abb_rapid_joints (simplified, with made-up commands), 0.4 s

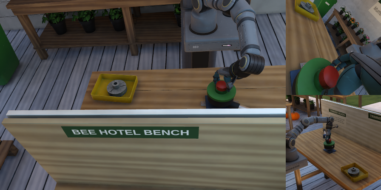R joints -29 64 -42 48 17 108 145, 513 48 120, 0 0 -100, -84 -55 1, 50, tips 8 8 104, 22 69 106, 3 72 105. Torso joints 558. Base. Camera 1263 -110 918, -65 -16 -74, -9 99 -13
MoveAbsJ [-29.4,64.5,-41.6,48.3,16.8,108.4,144.5], v10, fine, tool0;
g_MoveTo 50.0;
Set_thumb [7.6,7.6,103.7];
Set_index [21.8,68.7,105.7];
Set_middle [3.0,71.8,105.4];
Set_torso [557.6];
Set_base [0.0,0.0,0.0];

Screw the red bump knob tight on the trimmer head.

MoveAbsJ [-29.3,63.9,-41.8,47.8,16.5,109.3,144.2], v10, fine, tool0;
g_MoveTo 68.3;
Set_thumb [12.1,-2.4,104.6];
Set_index [17.8,80.5,105.5];
Set_middle [2.9,82.5,105.4];
Set_base [0.1,-0.2,0.0];
